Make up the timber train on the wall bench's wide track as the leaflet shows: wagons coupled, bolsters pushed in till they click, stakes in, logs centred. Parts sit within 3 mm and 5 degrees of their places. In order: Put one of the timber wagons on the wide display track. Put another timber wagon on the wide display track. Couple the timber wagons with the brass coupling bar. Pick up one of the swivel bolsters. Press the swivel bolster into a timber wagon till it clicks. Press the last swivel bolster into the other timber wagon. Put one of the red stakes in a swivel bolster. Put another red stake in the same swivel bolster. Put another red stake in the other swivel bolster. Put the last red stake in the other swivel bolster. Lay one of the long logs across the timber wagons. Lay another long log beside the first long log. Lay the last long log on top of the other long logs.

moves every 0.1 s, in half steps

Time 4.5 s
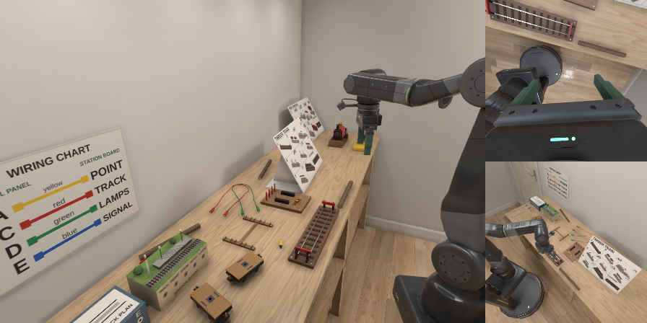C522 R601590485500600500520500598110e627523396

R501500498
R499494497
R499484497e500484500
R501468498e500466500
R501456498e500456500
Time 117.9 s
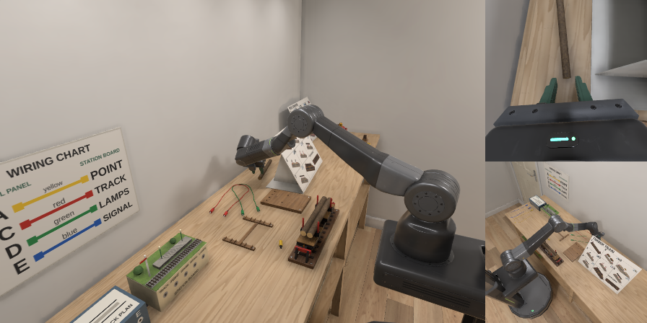C522 R511651582522583552594497466035e550561486

R528512565509498505500
R521508546
R513504527503498503500
hold
hold
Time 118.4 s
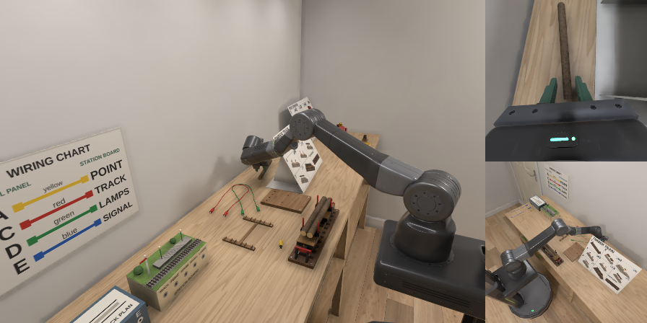C522 R515653591519581555595500468035e553566492

hold
hold
R507504511
R513510527
R515518538
R515522540503500499500
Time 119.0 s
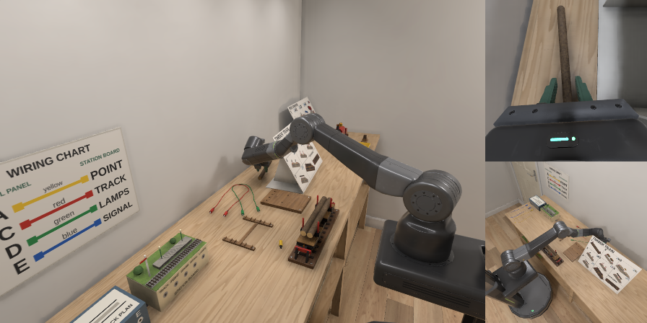C522 R517656597519581555595500467035e554571495

R511524526
R505522510
R502512501
R501502498500500500500
hold
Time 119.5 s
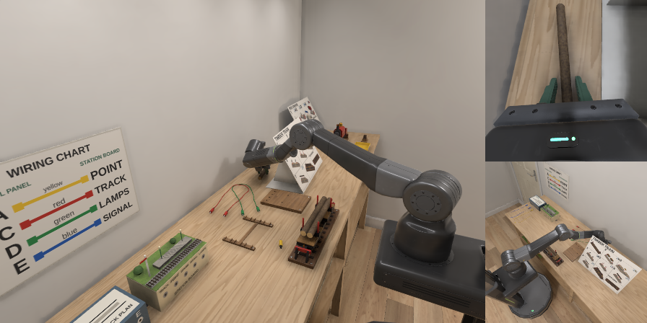C522 R518660600520581556595500467035e554577498

R501498496500500500464
R501498496
hold
hold
hold
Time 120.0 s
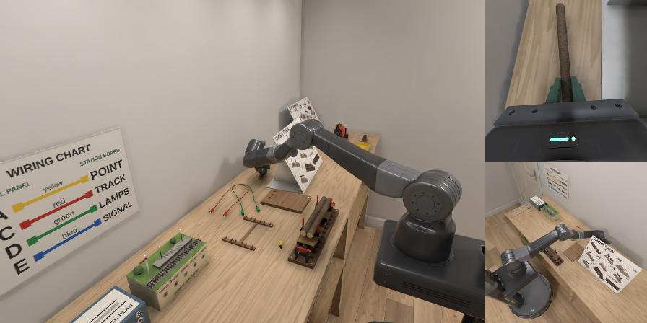C522 R518661600520581556595499467019e554577498

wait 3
R501482496
R499466491
R490454465
R480454437
R473460418500502500500
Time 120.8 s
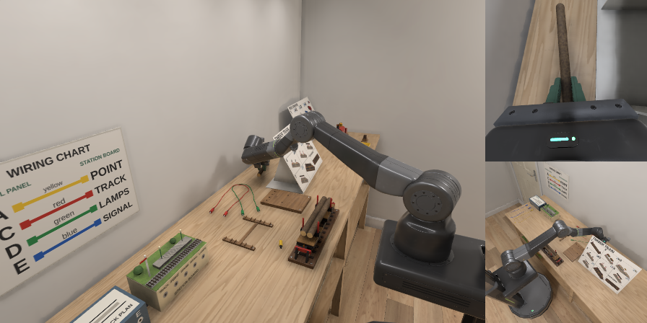C522 R516652593519581556595500468019e554567493

R472474410
R470480409
R470478409
R472478408500502500500
R472480408
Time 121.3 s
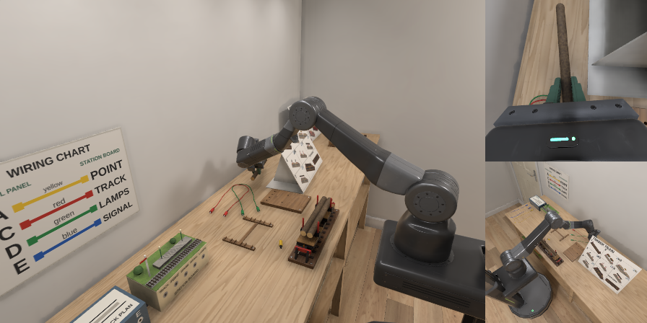C522 R508646569520581556594500466019e550552479

R470480409
R470480409
R472480410500502500500
R472480410
R471480411
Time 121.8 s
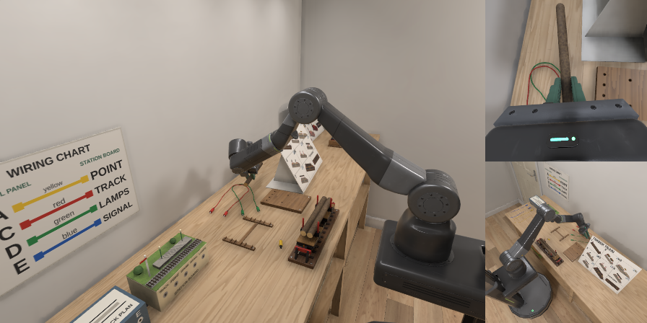C522 R499641544521580556594500465019e547543465

R472480414
R481484433498502499500
R486490456
R493494481
hold
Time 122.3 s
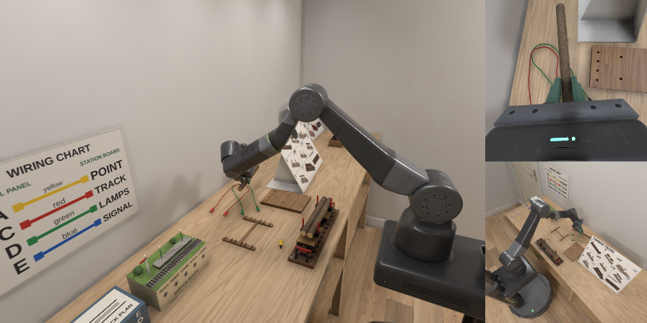C522 R494638529521581555593499464019e545539456

hold
hold
R503498499
hold
R507498492
R517496478
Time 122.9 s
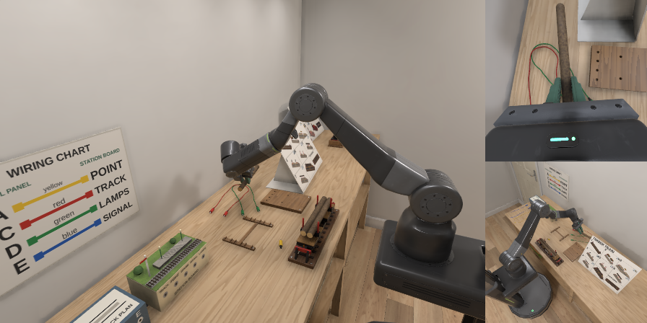C522 R494638528521581555593499464019e545539455

R532492458502502501500
R548488440502504501500
R557488425500506500500
R560488420498506499500
R560488420499506497500
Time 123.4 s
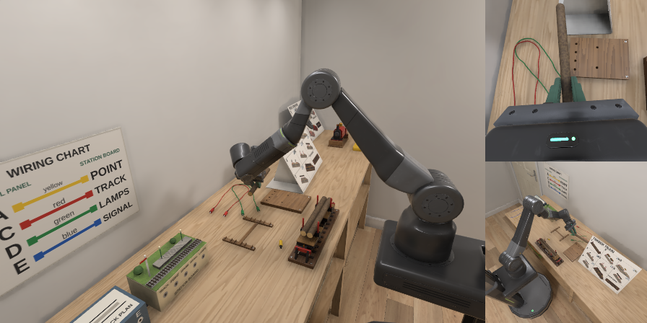C522 R507636512523581555592500461019e552527446

R560488420501506498500
R561488418500506500500
R561488418500506500500
R560488420498506499500
R560488420498506499500
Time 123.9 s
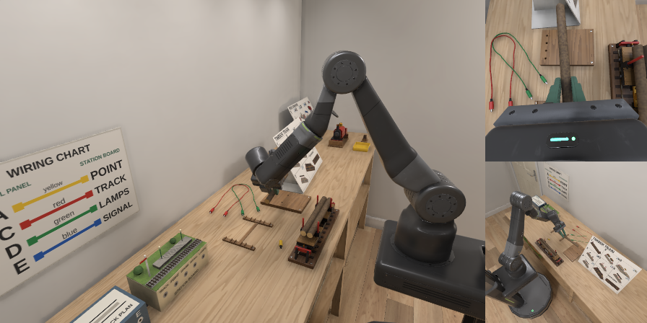C522 R523633490526581554590500457019e562516434

R560486420500506500500
R560486420501506498500
R560488420499508497500
R560488420
R561490418500506500500
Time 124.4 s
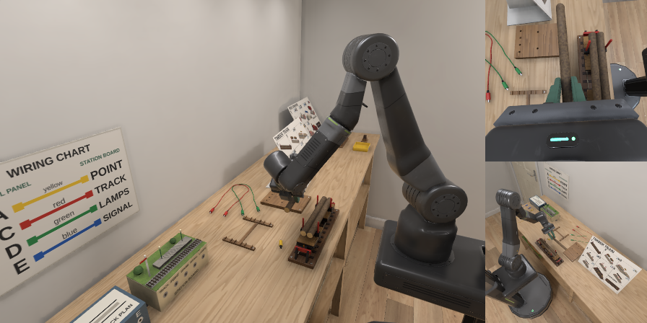C522 R539629468529580552588500452019e573508423

R561492418500506500500
R553504431498506499500
R539522449
R522534469
R510534486500502500500
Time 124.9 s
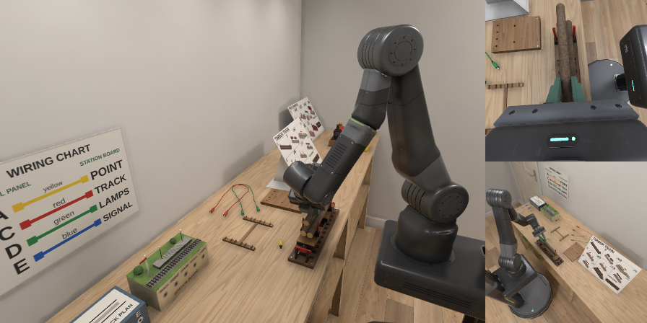C522 R551633452530580551586500449019e577506414

R503524497
R500510500
hold
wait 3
R501500503
hold
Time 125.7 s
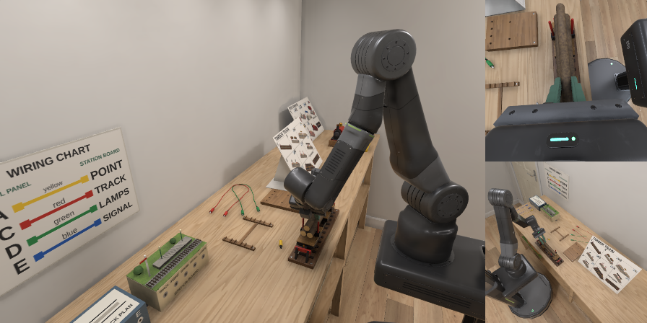C522 R551636451531580551586500448019e574508414

hold
hold
R501502503
R503506503
R503506503
R502504501
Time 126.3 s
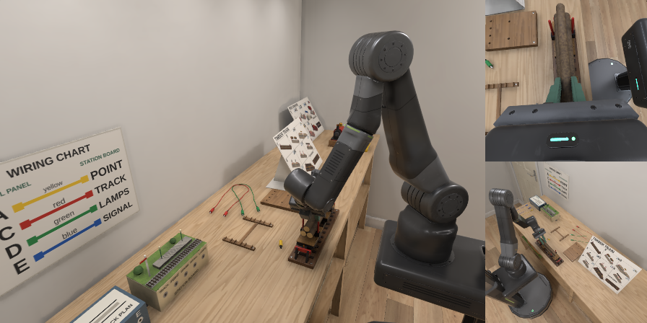C522 R551637452531580551586500448019e573509414

R502502501
hold
R502500501
hold
R502500501500500500510
hold
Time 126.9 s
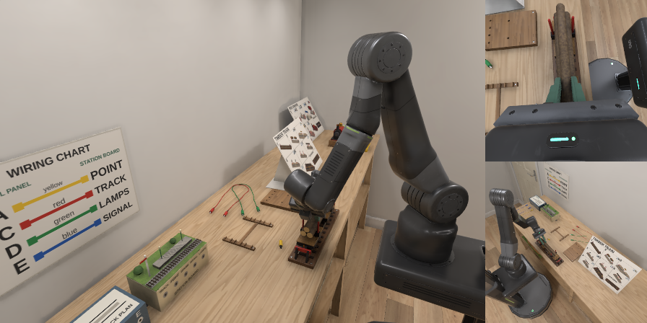C522 R551638452531580551586500448019e572509414

hold
hold
hold
hold
R500496500
R500484500
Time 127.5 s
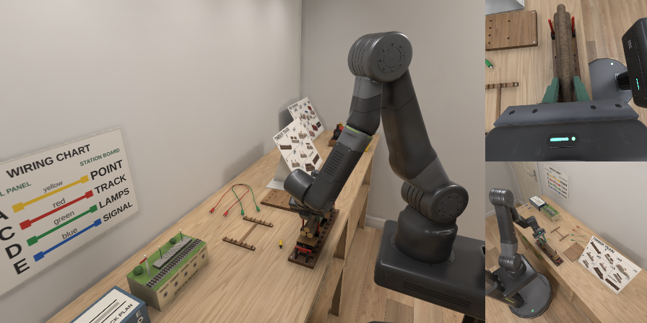C522 R551637452531580551586500448029e573509414

R502468501
R503448503495500503500
R504434508490500505540
R506432514482500511540
R507438517474500517540
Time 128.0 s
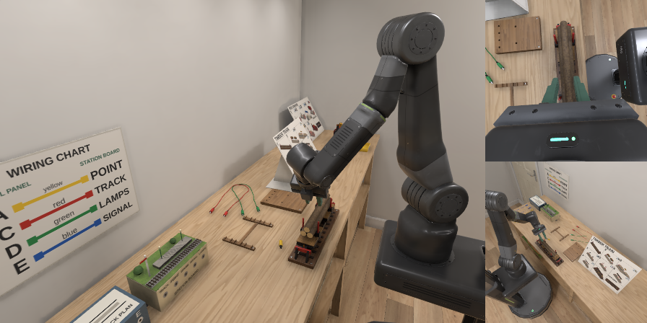C522 R551622454525587542586500449029e590501418

R509444519469500518540
R507446519469500518540
R507448519469500518540
R507448519469500518540
R507448519471500518500
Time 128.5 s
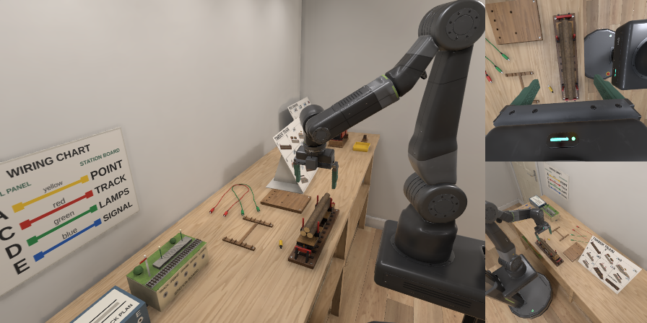C522 R553607459508599514586500449109e615495422

R505452516474500517500
R503464511479500512500
R501476509487500507500
R501488504495500503500
R500496500497500501500
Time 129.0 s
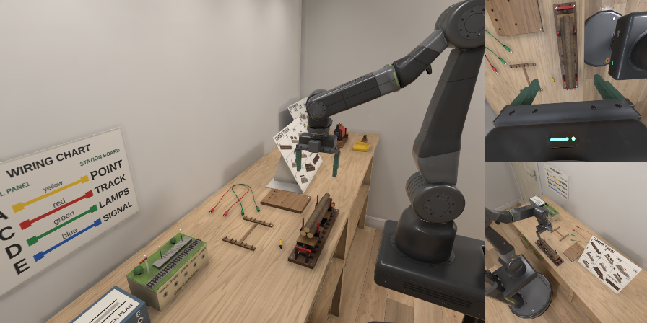C522 R554600462500600501586500449109e623495421

hold
hold
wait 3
R500502500
hold
hold
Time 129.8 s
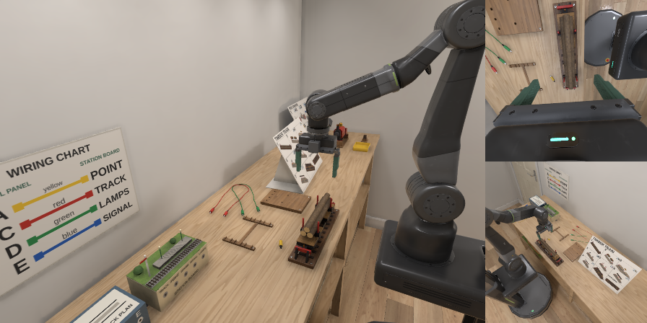C522 R554601461500600500586500449109e623495421

hold
hold
hold
hold
hold
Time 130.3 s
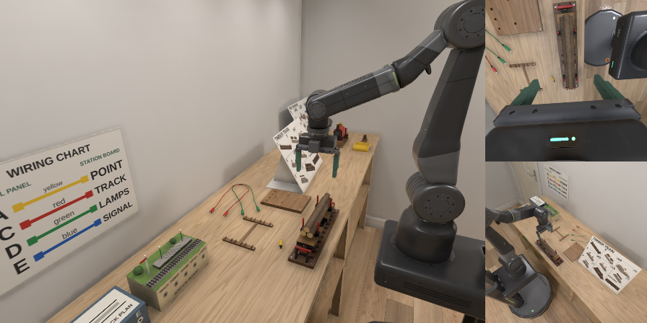C522 R554601461500600500586500449109e623495421

hold
hold
hold
hold
hold
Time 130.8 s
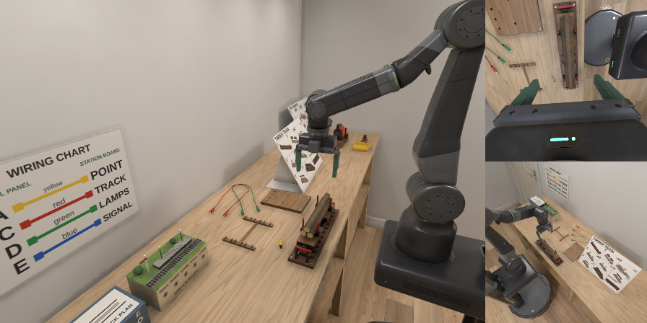C522 R554601461500600500586500449109e623495421

done
